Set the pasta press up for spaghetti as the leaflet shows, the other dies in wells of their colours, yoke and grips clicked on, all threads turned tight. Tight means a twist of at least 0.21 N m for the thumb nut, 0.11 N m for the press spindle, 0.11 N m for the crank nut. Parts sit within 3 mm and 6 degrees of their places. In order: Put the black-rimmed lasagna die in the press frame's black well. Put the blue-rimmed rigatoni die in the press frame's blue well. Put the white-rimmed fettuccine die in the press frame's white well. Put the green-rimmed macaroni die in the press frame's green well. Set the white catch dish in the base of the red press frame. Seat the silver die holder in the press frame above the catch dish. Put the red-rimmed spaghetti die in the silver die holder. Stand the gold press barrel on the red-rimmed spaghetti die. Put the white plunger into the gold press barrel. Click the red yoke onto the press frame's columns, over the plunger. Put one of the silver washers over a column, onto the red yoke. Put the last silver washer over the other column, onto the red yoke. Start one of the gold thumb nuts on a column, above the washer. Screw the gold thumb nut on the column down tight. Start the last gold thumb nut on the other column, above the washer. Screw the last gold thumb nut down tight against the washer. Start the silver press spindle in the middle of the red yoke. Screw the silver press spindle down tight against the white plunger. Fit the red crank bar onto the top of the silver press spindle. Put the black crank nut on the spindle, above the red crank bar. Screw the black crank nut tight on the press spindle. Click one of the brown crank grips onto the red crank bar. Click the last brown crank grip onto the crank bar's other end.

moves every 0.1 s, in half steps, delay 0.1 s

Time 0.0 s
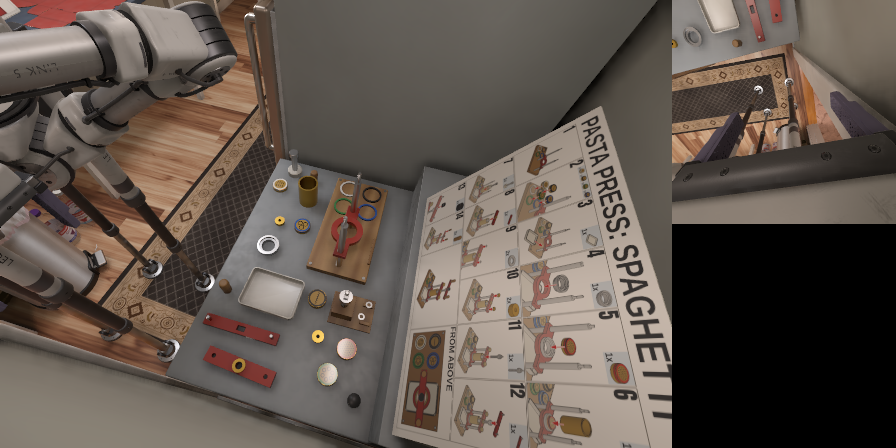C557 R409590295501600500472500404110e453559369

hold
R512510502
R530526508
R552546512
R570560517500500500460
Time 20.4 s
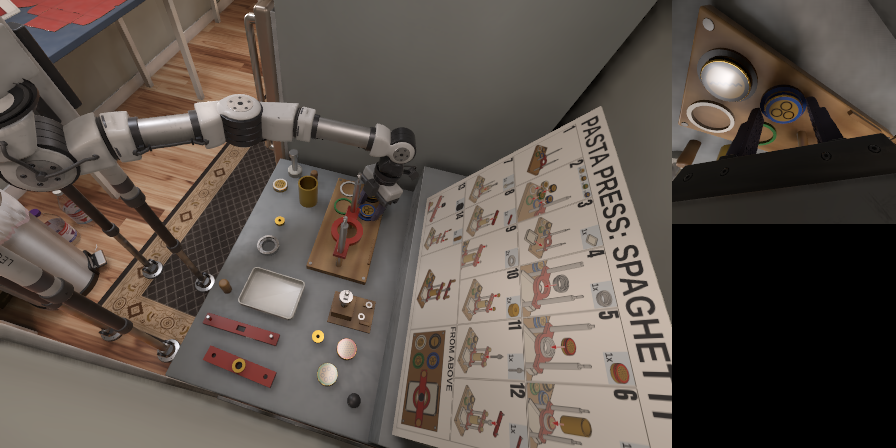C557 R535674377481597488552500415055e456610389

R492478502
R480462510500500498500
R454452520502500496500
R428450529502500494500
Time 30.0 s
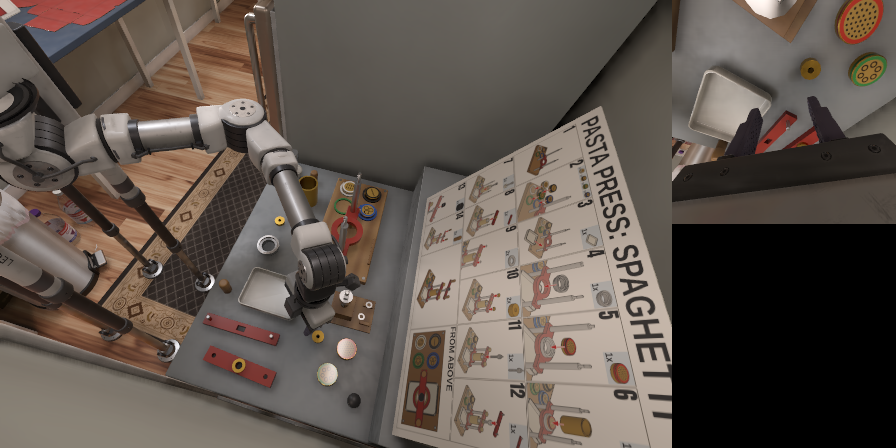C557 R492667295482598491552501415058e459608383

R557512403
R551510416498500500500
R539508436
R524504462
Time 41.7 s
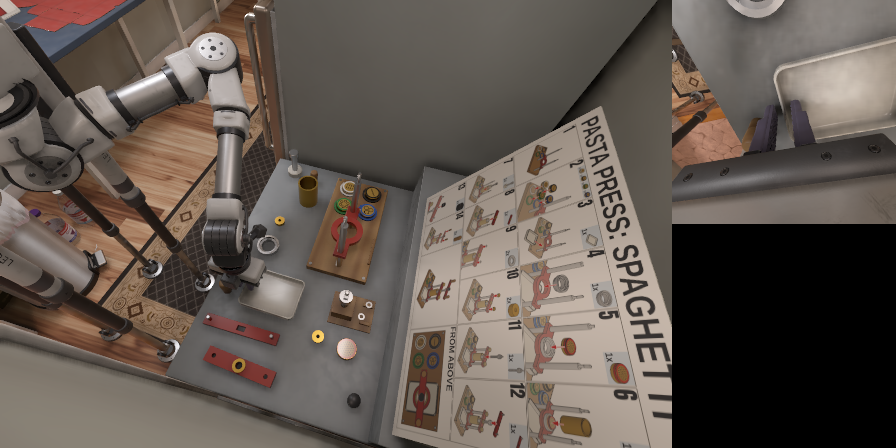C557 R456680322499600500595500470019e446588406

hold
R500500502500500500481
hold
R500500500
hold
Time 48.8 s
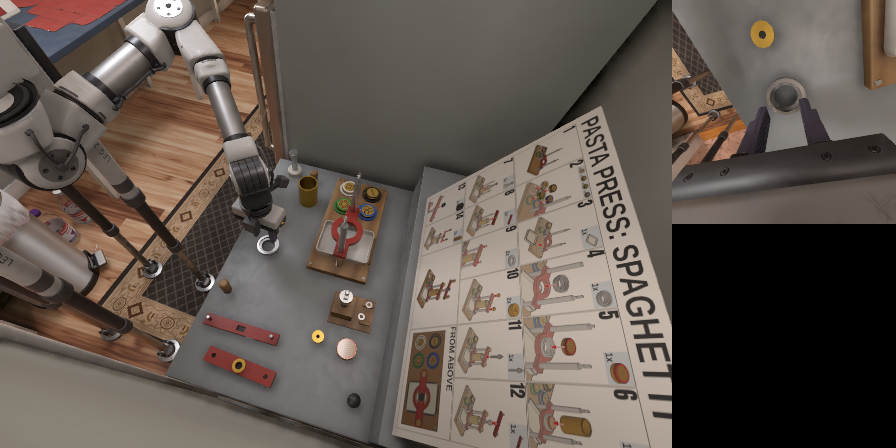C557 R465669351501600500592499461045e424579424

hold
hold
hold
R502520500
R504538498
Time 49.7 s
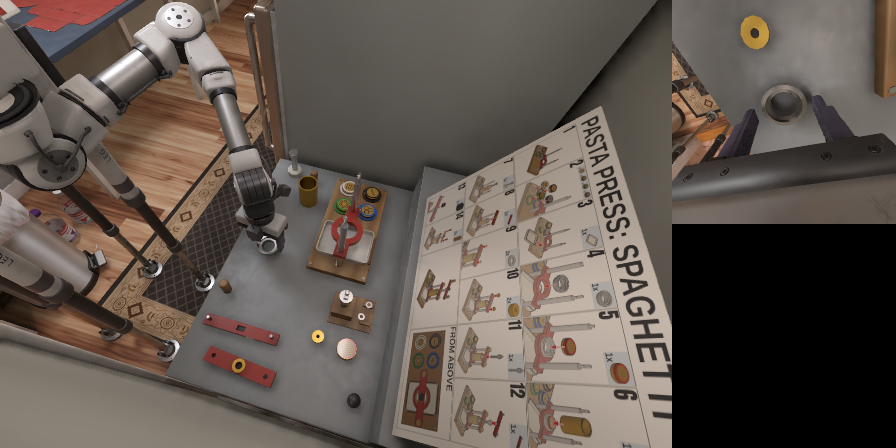C557 R466677351500600500592500462069e427583424

R500512500
hold
hold
R500498500500500500473
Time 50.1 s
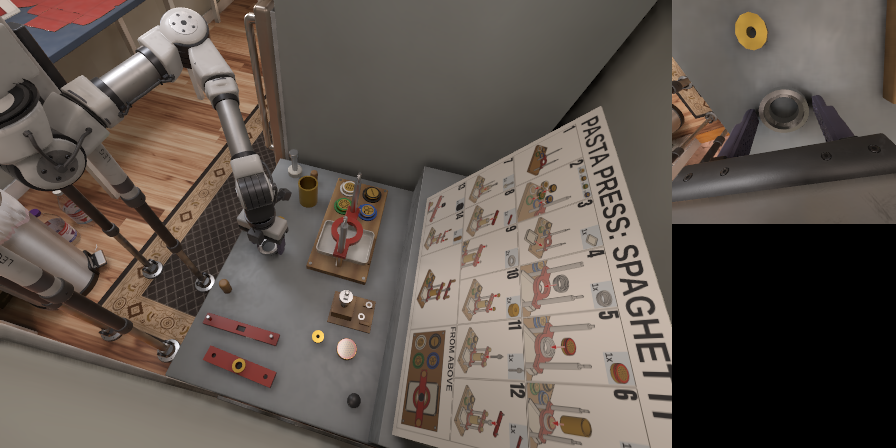C557 R466680350500600500592500462069e428585423

hold
hold
hold
hold
hold
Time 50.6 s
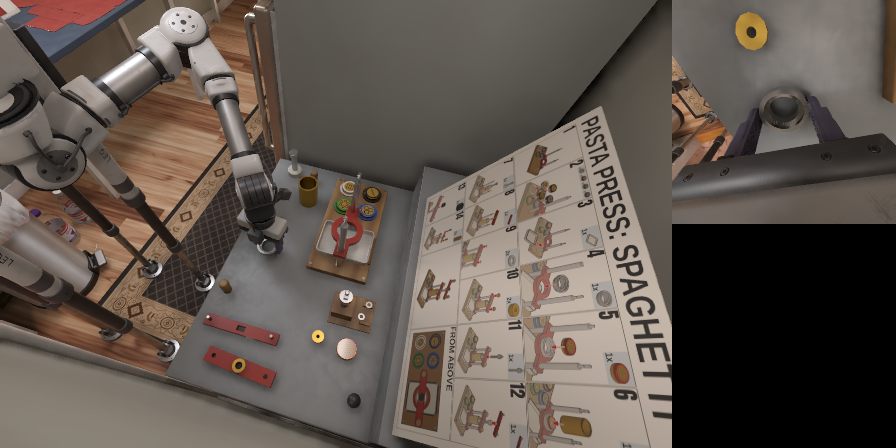C557 R466680350500600500592500462058e428585423

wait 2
R502482500
R508460500500502500500
R528444502500506500500
R550434500500510500500
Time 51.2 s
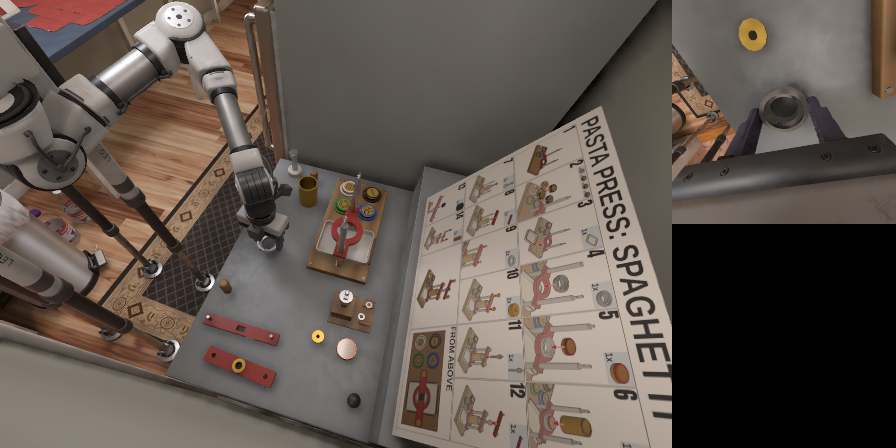C557 R467674351500600500592500461058e427583423

R566426501500512500500
R576422501500516500500
R582422503500518500500
R584424501500518500500
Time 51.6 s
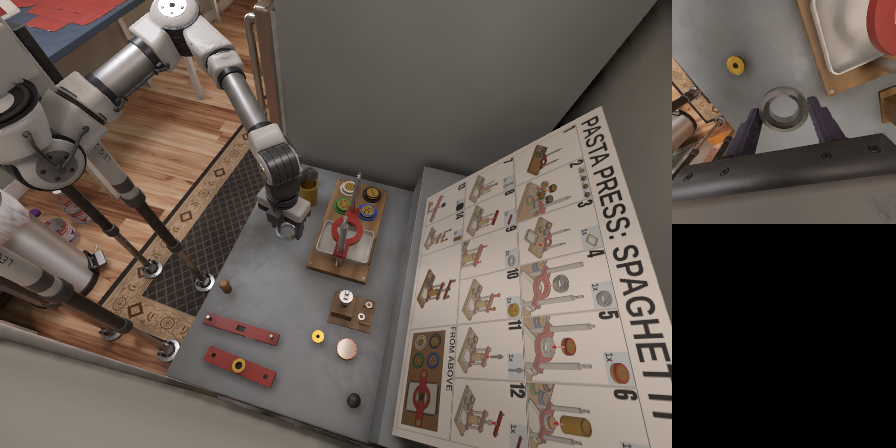C557 R482658351500600500587500451058e428577420

R582424501500518500500
R582424501500520500500
R584430503502518498500
R582440503502516498500
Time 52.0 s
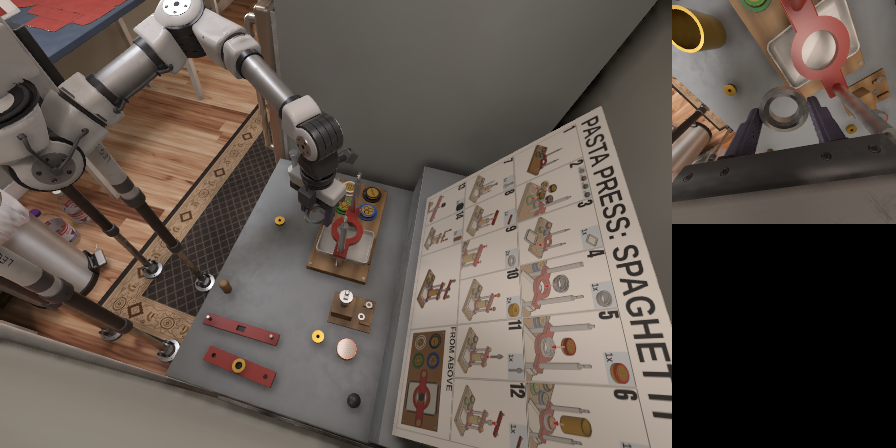C557 R500641351499600500579500439058e435573414

R572468501500514500500
R560500501500512500500
R544540500502510498500
R526566500502510498500
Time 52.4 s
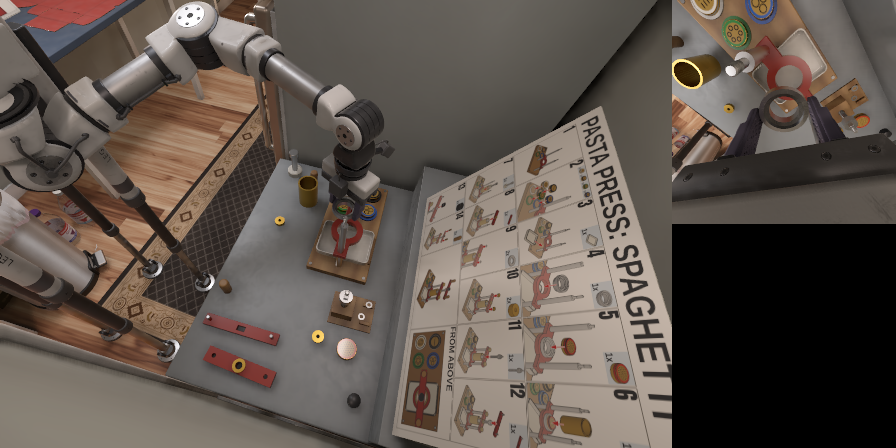C557 R515636351499600500572500431058e442575405

R512568500500508500500
R504552502500506500500
R500528500
R498508500
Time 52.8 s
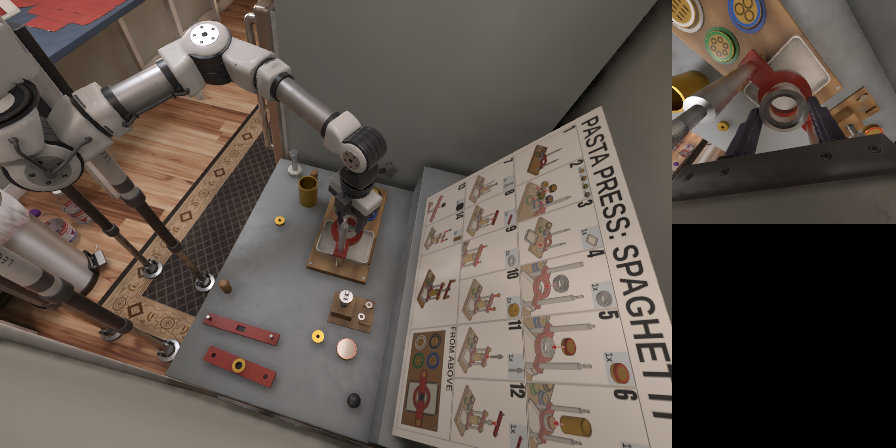C557 R518649351499600500569501427058e446582404

R498500500
hold
R500502500
R500512498
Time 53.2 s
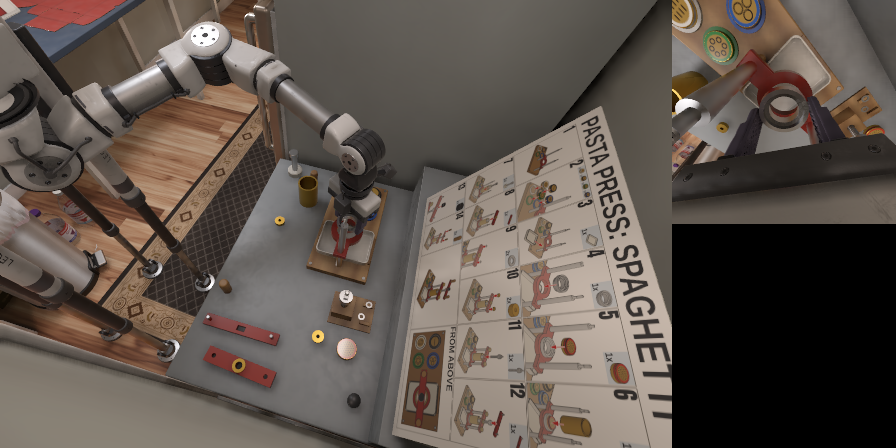C557 R518650351500600500569500427058e446582404

R498522496
R498520498
R500514498
R500510500
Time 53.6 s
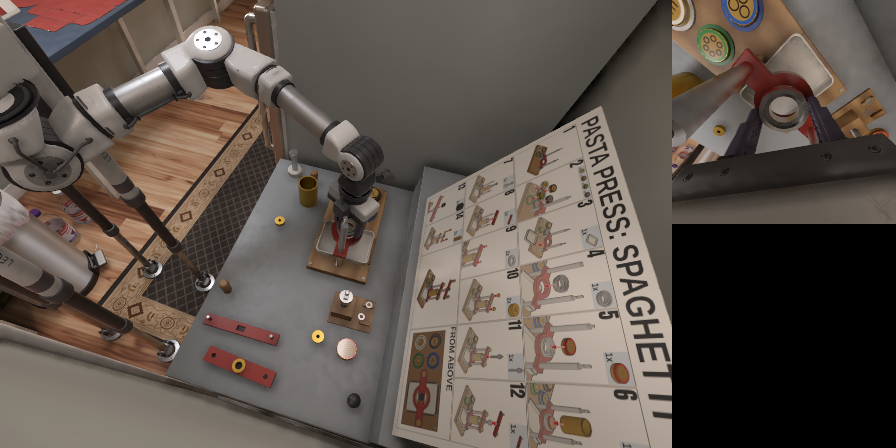C557 R517654350500600500569501427058e446584404

R500512500
R500512500
R500512498
hold
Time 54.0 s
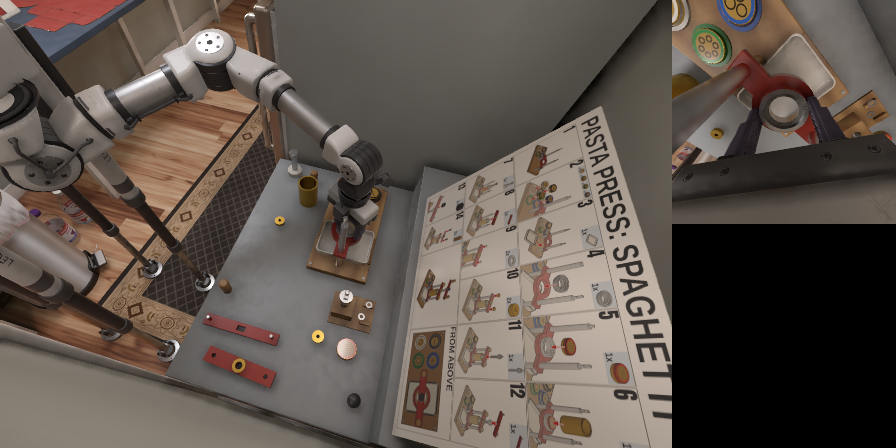C557 R517656350500600500569500427058e447585404

hold
R500502500500500500510
hold
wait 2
R500496500
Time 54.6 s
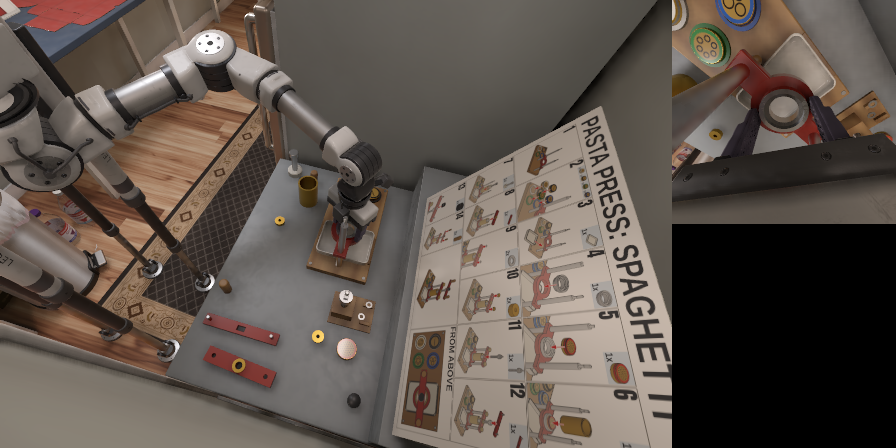C557 R517657350500600500569500427068e447586404

R500476500
R500452500
R500422500
R502400498500500500490
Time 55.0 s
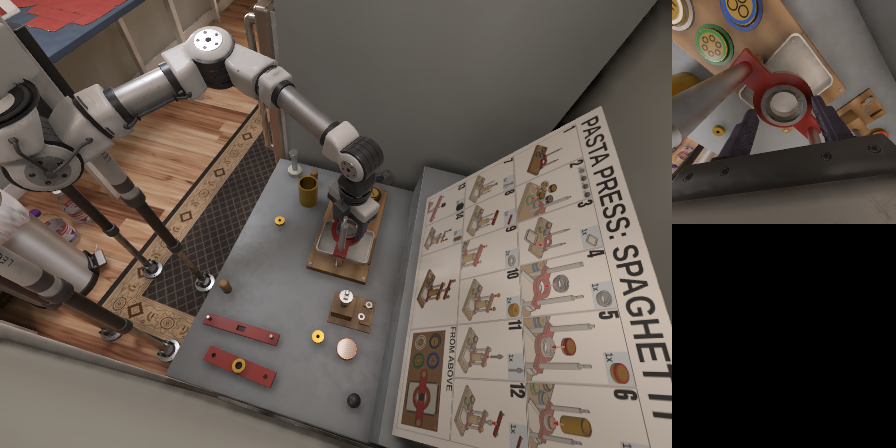C557 R517652350500600500569500427068e446583404

R502390486
R502390470
R501402444
R501422420
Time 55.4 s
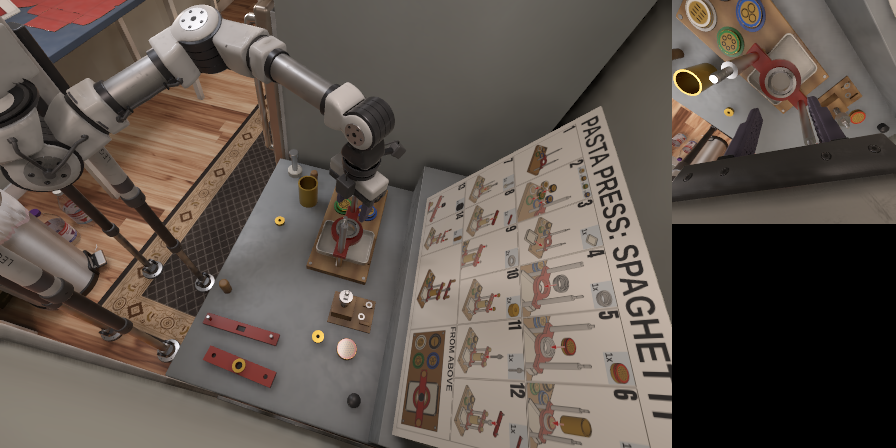C557 R517629347500600500568500427058e445573401

R503452398
R503480388
R501512386
R499538390
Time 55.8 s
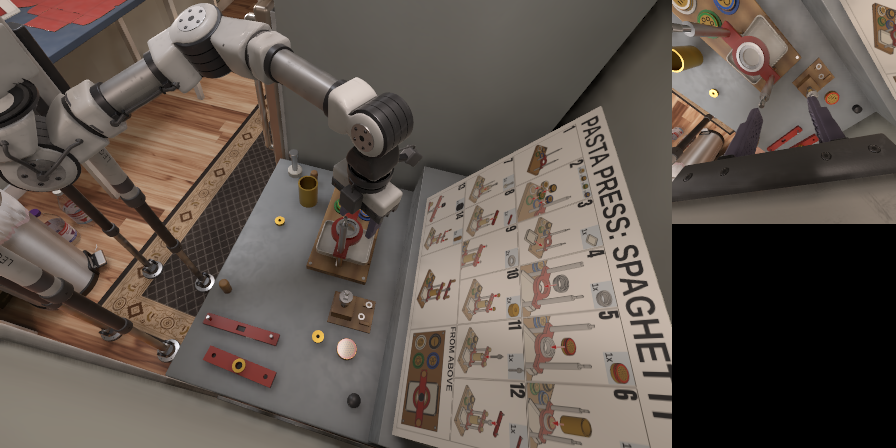C557 R517617326499600500568501427058e451568386

R499560400
R499574408
R501586416
R501592422
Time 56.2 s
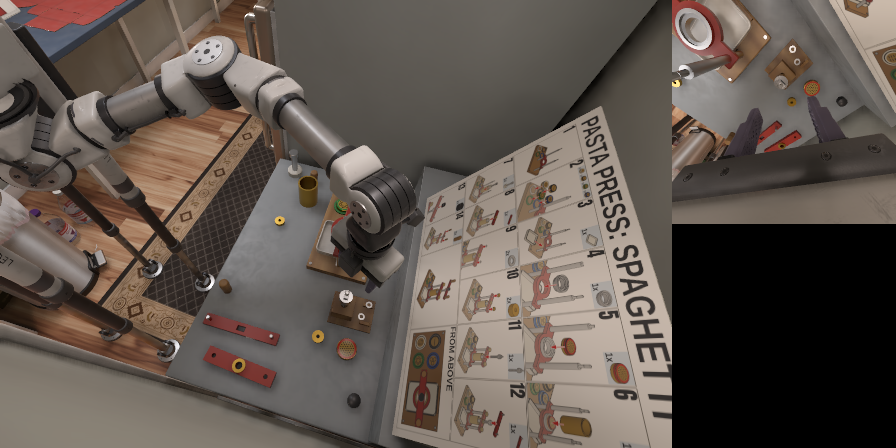C557 R517629304499600501568501427058e459574372

R499598432500500498500
R499602442
R498604456
R500602470
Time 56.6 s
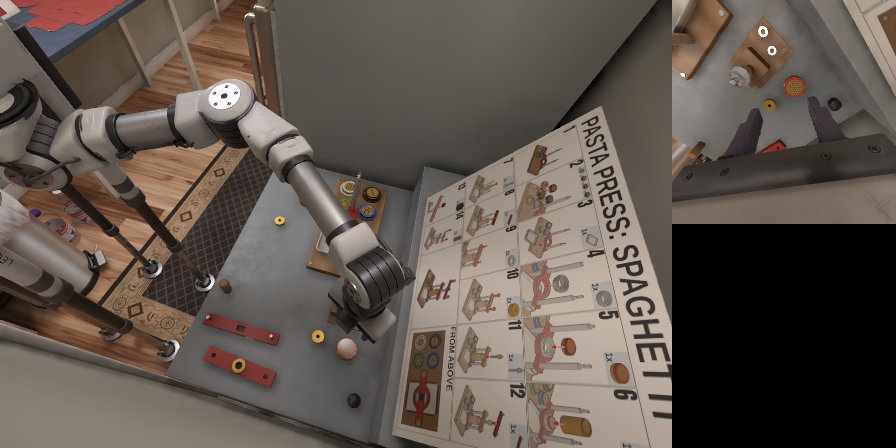C557 R517650289499600501569501427058e463585360

R498584484e504536486
R498560492
R500530498
hold
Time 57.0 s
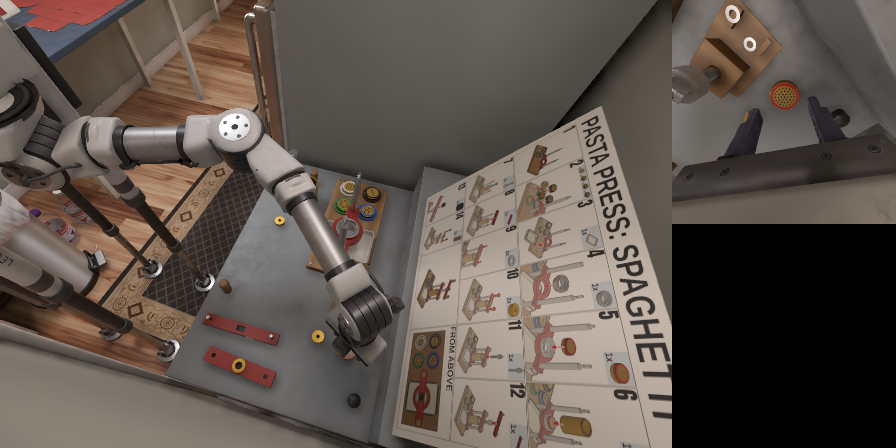C557 R517669284499600500569501427058e465594356

R500500500
hold
R500502500
R500516500
R498532498
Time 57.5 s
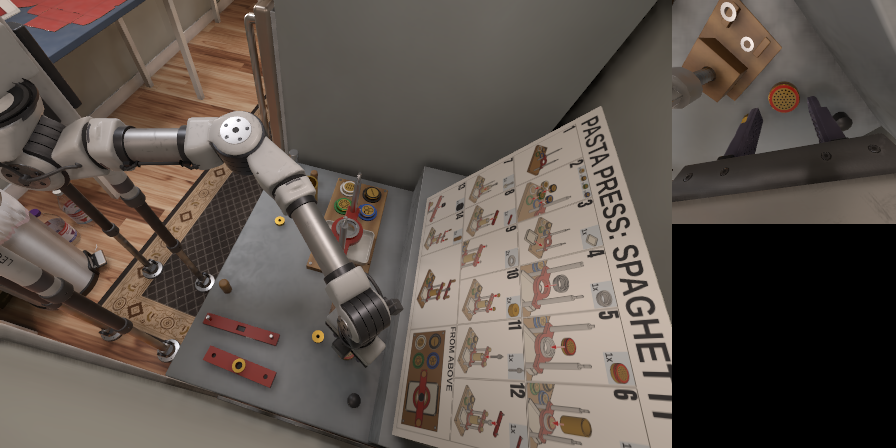C557 R517670284500600500569500427058e465595356

R498536498
R498530500
R498524500
R500520500
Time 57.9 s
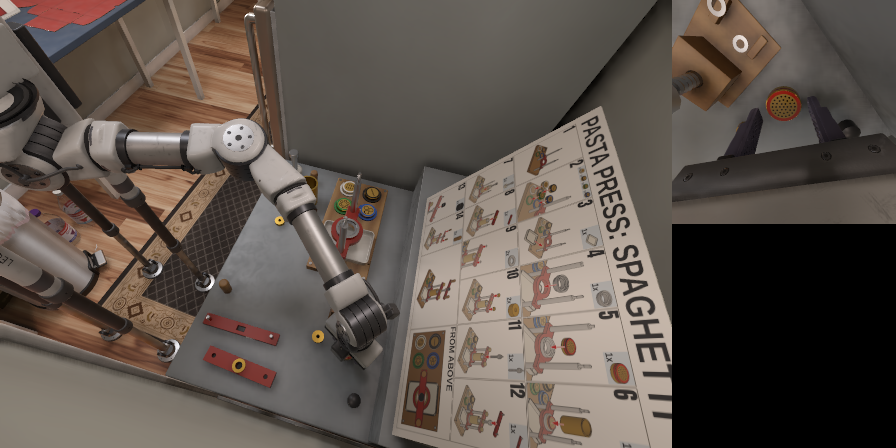C557 R517677284500600500569500428058e465598355

R500512500
hold
hold
R500498500500500498472
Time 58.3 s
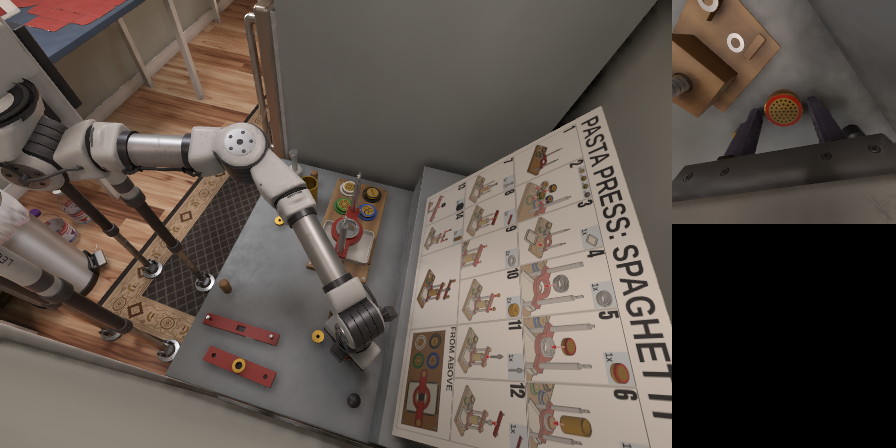C557 R517680284500600500569500428058e465600355

hold
R500500500
hold
hold
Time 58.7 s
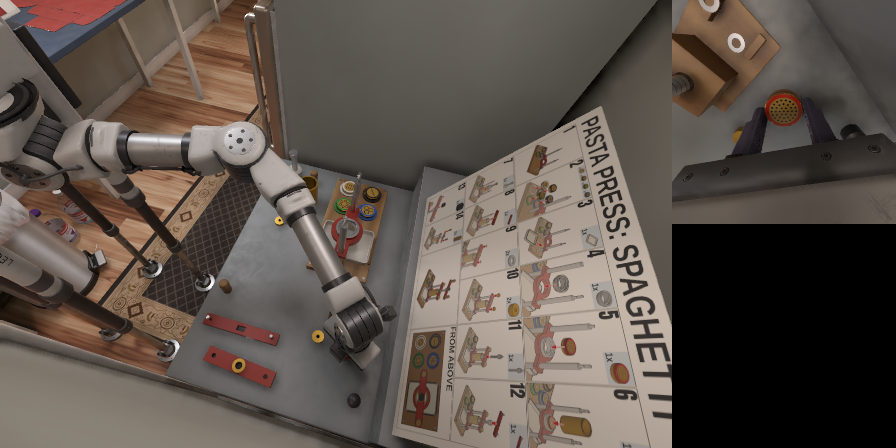C557 R517679284501600500569500428045e465600355

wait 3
R500476500
R502450502
R508420512
R514404524
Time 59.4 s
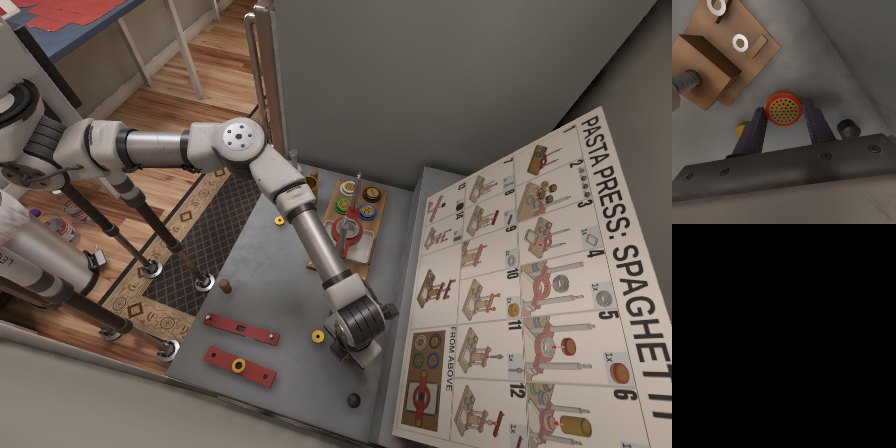C557 R517674284501600500569500428045e465597356

R522400544500500502500
R527408560
R535420574
R537430584
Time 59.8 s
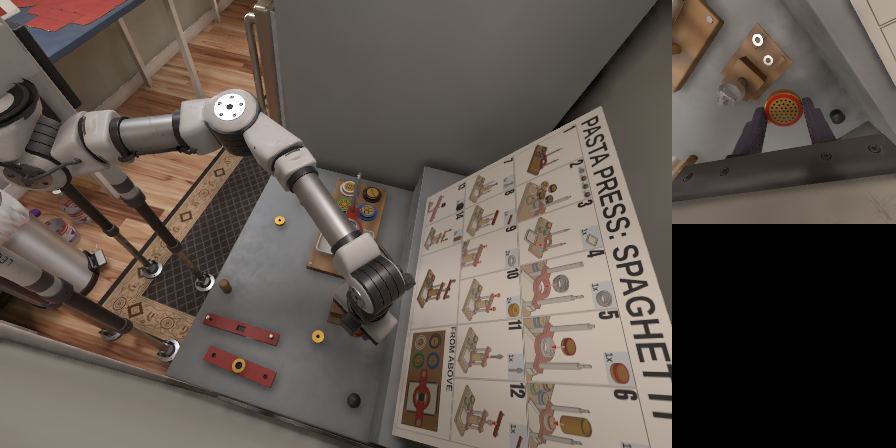C557 R521654293500600500569500427045e463587362

R531436592
R523438596
R511436598
R497436598
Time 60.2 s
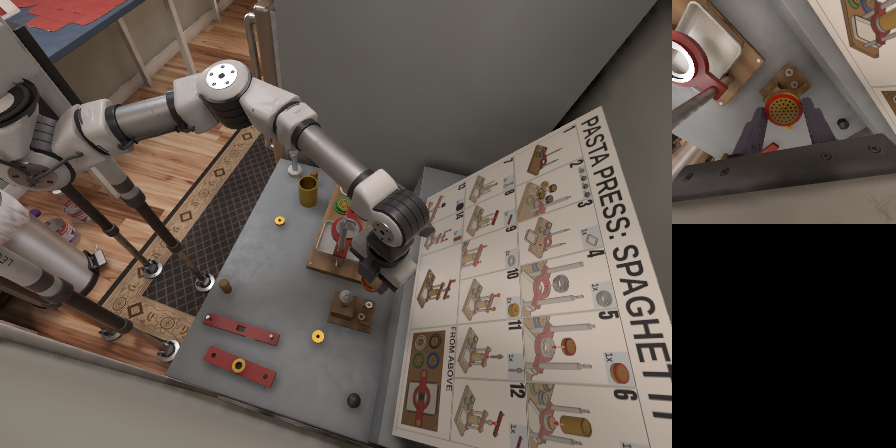C557 R528639313500600500568500427045e460580372

R483438596
R471442594498500502500
R465458592
R463480586
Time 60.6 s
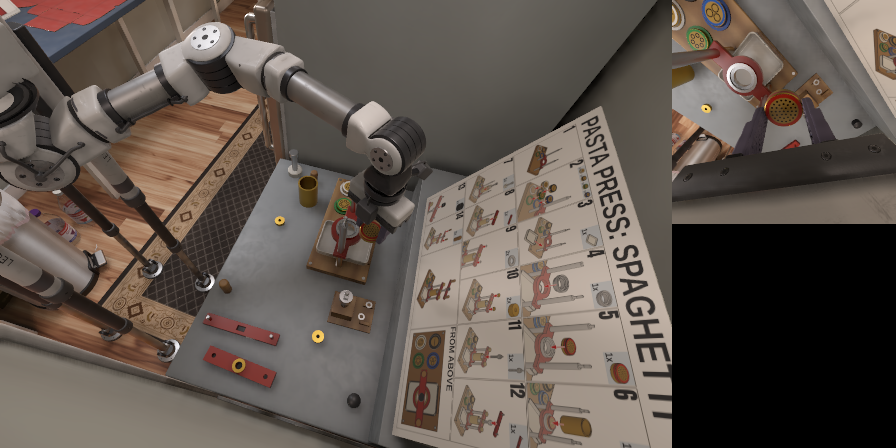C557 R525626334500600500568500427045e453573388

R469518568
R478554548
R488584526
R494596512
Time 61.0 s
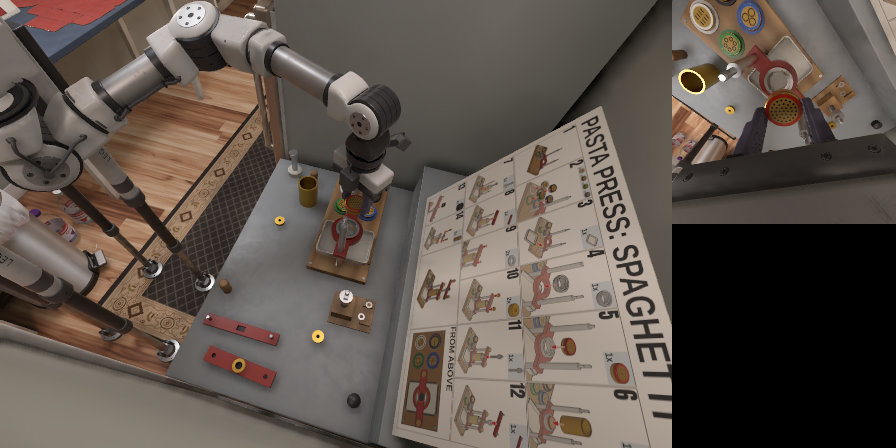C557 R518629349500600500568500427045e445573401

R496584502
R498558500
R498528500
R500508500
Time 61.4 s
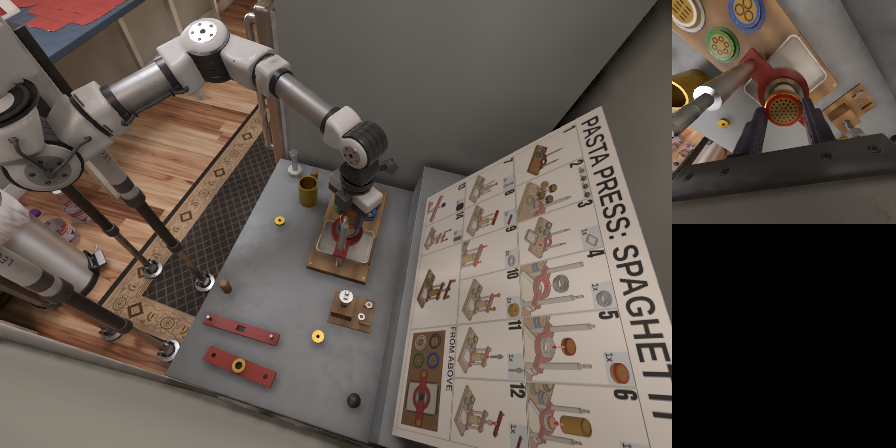C557 R518647350500600500569500427045e446581404

hold
R500498500
R500500500
R500510500e500496498
R498520498
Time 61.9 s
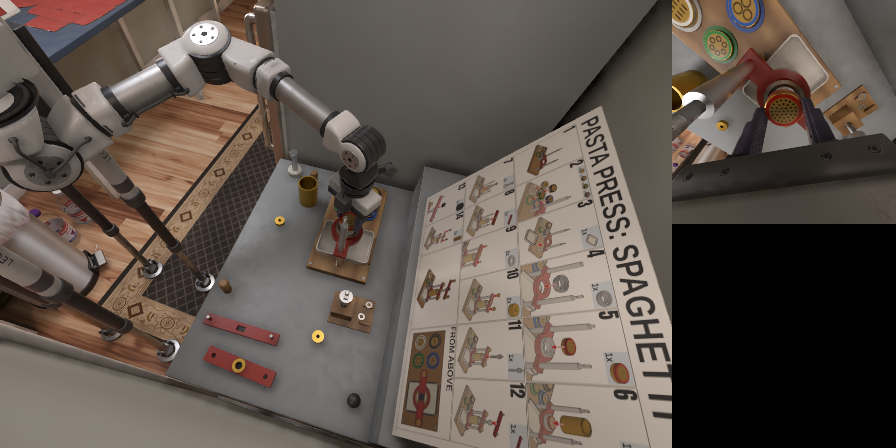C557 R518648350500600500569500427045e446582404

R498518498
R500514500
R500510500
R500512500
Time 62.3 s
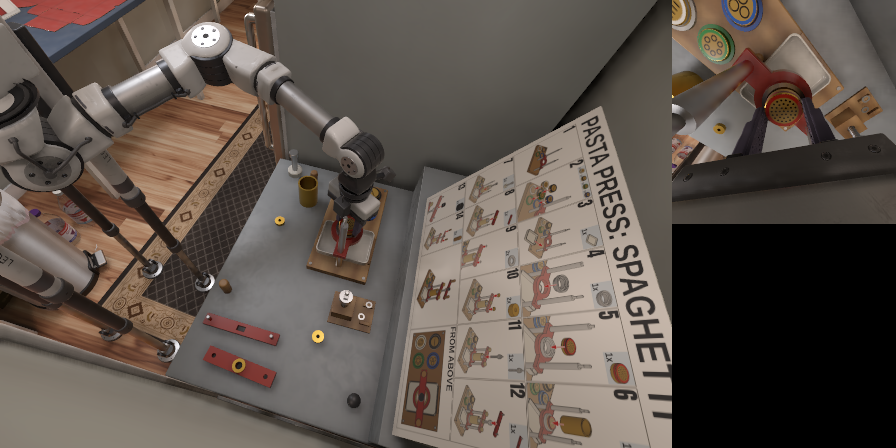C557 R517652350500600500569500427045e446582404

R500510500
R500508500
hold
hold
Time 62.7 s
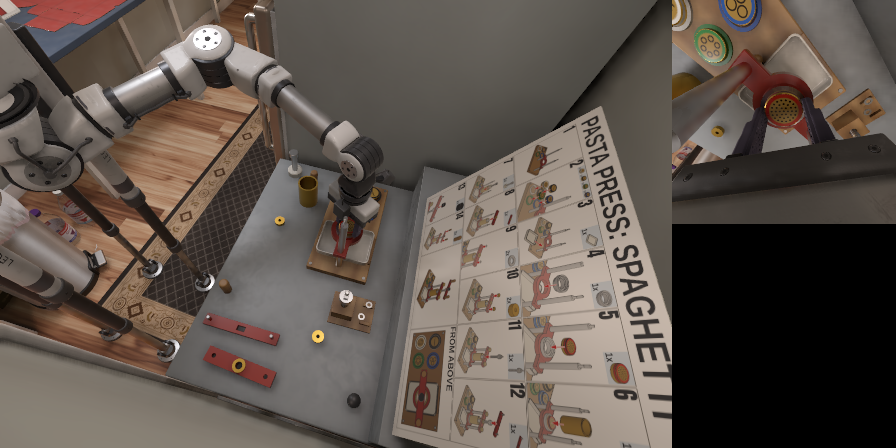C557 R518654350500600500569500427045e446584404

R500502500500500500510
hold
hold
hold
R498498500
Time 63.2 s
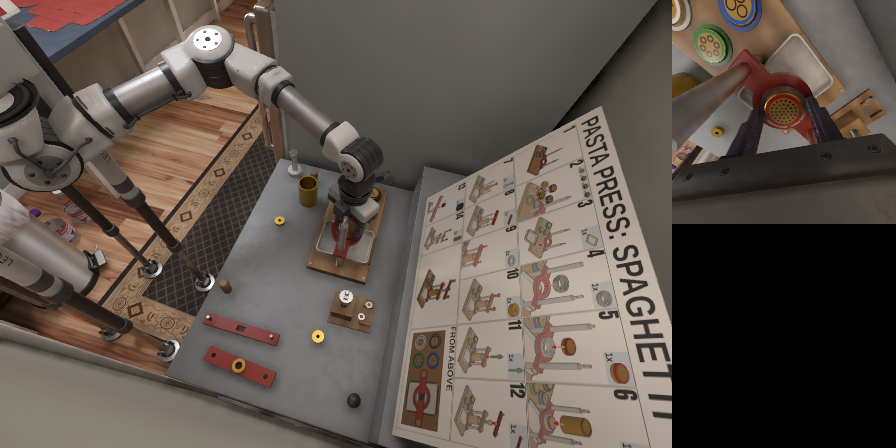C557 R518654350500600500569500427055e446584404

R494482502
R486468508
R460472520
R432482535
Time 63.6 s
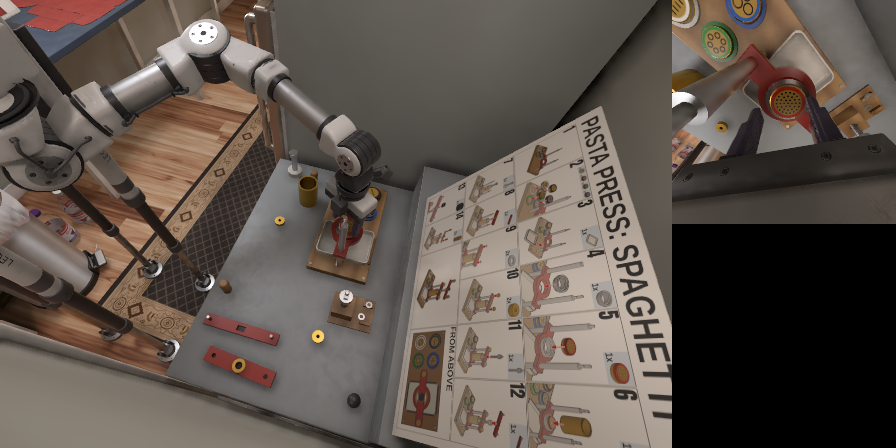C557 R515650351500600500569500427055e445582405

R412494551
R407500565
R425504585
R447506604498500502513
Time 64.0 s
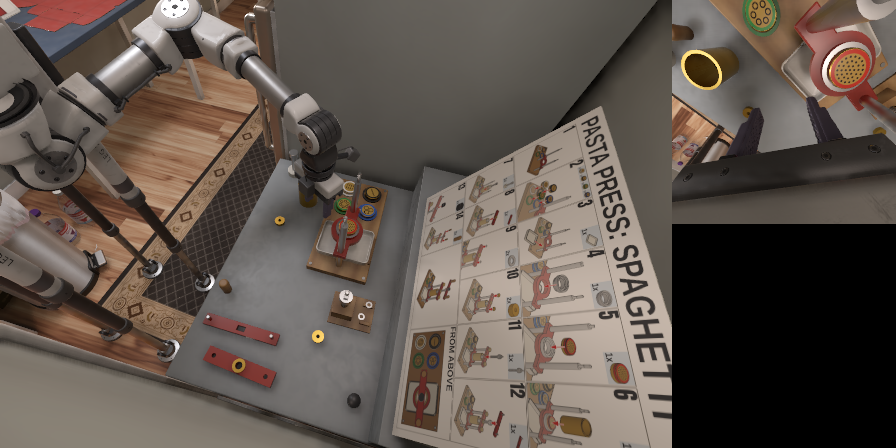C557 R497649364501600500569500427055e430577419

R469510612
R487514608
R497520584
R499524554502500500500
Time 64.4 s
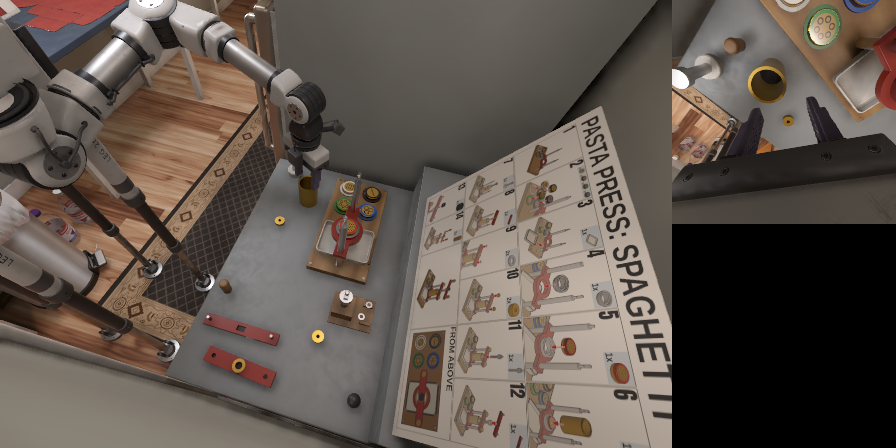C557 R491652387500600499569499427059e414578430

R500518526
hold
R500500500
hold
hold
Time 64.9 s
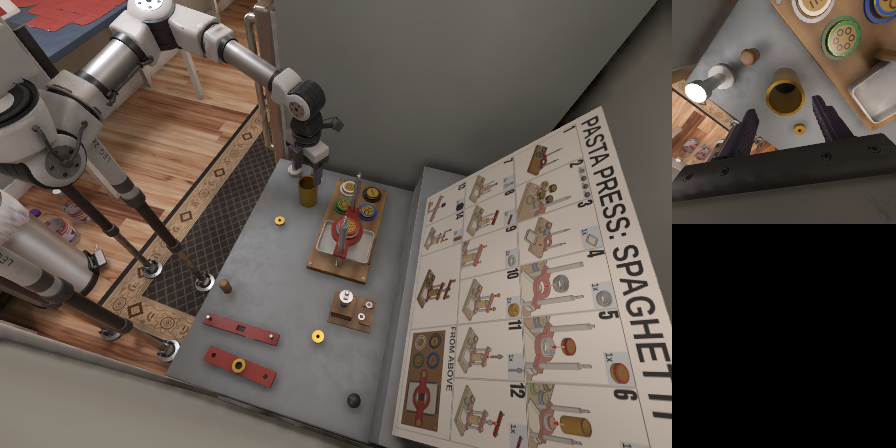C557 R491655392500600500569500427068e412580432

hold
R502522498
R502544496
R502550498
R500544500
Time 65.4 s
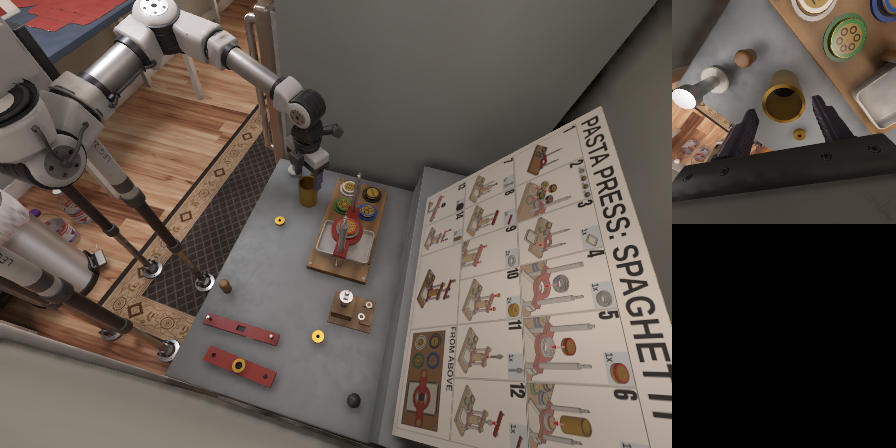C557 R492661391500600500569500427068e413583432

R500536500
R500526500
R500514500
hold
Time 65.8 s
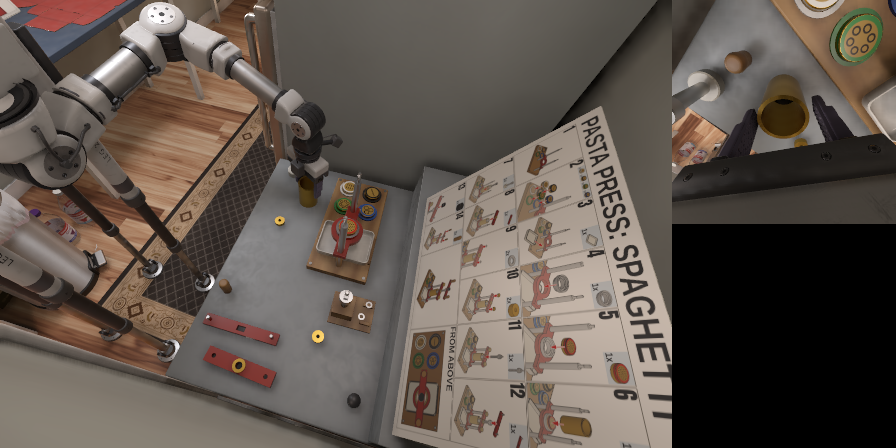C557 R492668391500600500569500427068e414587432

hold
R500500500500500500472
hold
hold
hold
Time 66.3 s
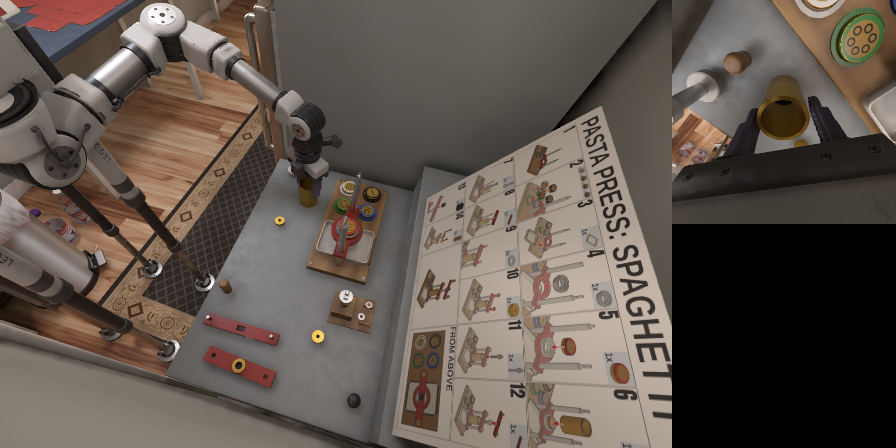C557 R492668391500600500569500427056e414587432

hold
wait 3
R500476498
R500450494
R502424480
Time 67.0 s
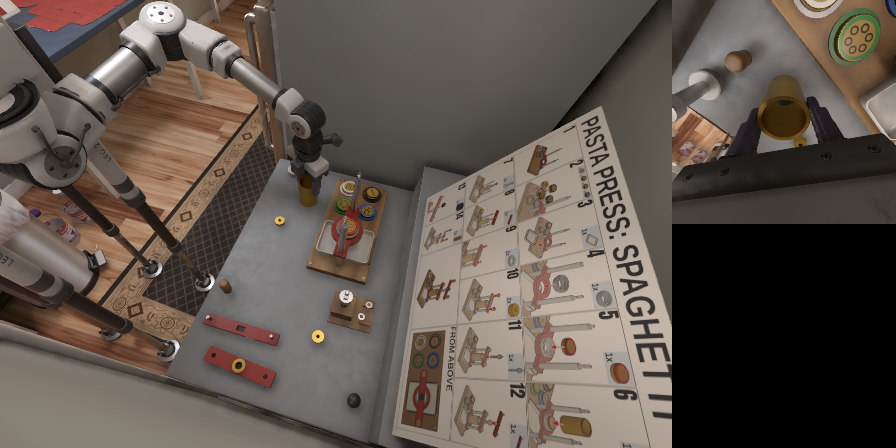C557 R492665391500600500569500427056e414586432

R504412458
R507420430
R509434410
R521446402
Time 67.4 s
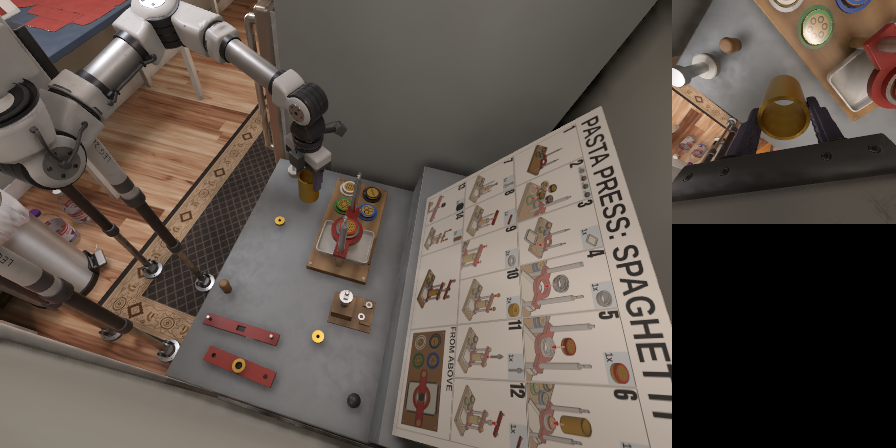C557 R492648380500600500569500427056e416578429

R537450404
R559452419
R577454435
R584460449
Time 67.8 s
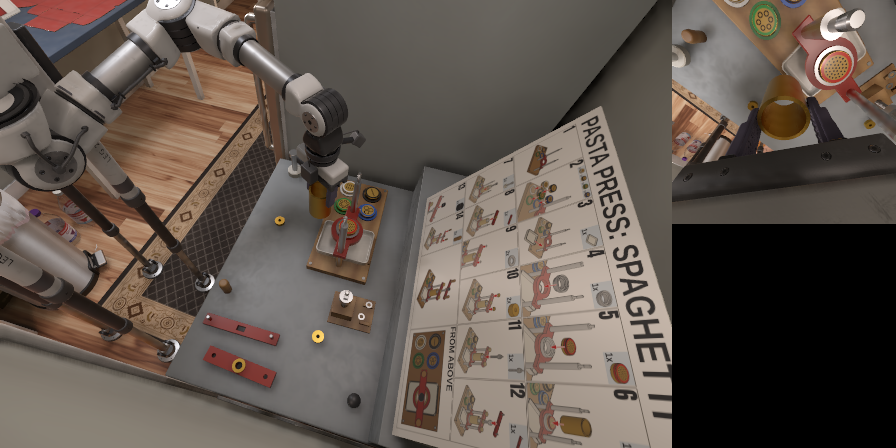C557 R502638360499600500568500427056e430573418

R582470461
R564488473
R540502484
R518504494
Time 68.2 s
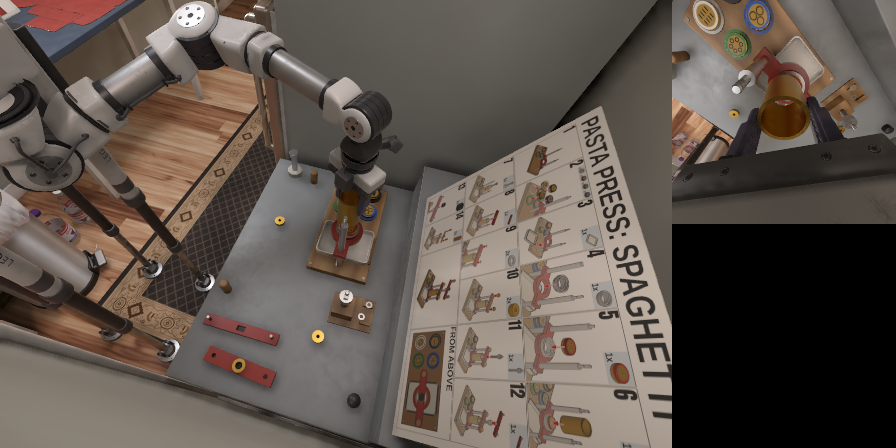C557 R518633352499600500568500427056e443574404

R506500500
hold
hold
R494510496
R488520490
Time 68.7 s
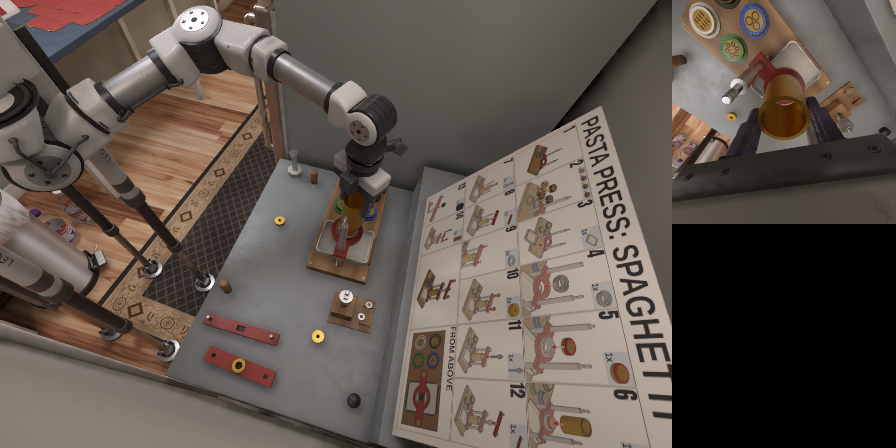C557 R519634352500600499568500427056e445575403

R490518492
R496512496
R498510500
R498510500
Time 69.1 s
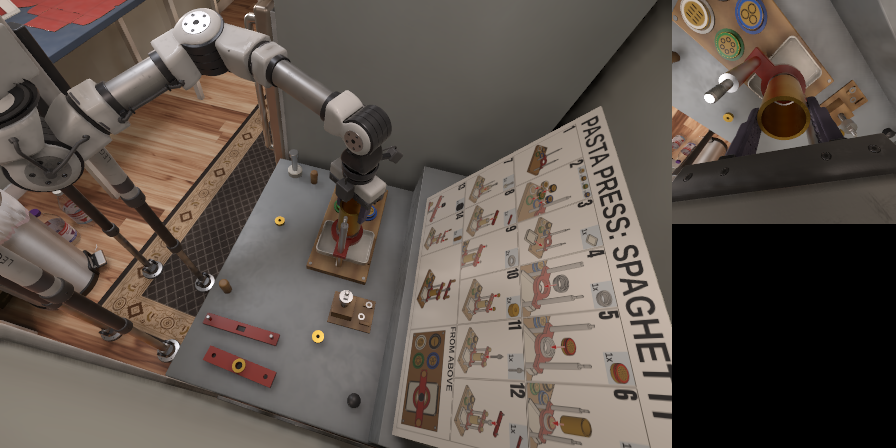C557 R518638350500600500568500427056e445576403

R498510500
R500508498
R500504500
hold
